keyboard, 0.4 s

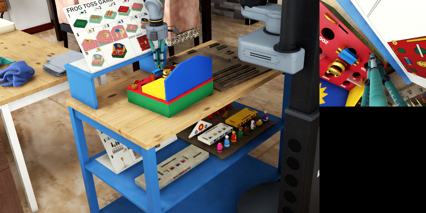R -56 704 1776, 0 100 0, -72 0 70, 10. Base. Camera 816, -4 46 89, 100 8 0

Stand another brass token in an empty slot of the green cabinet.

> f2 w1 x10
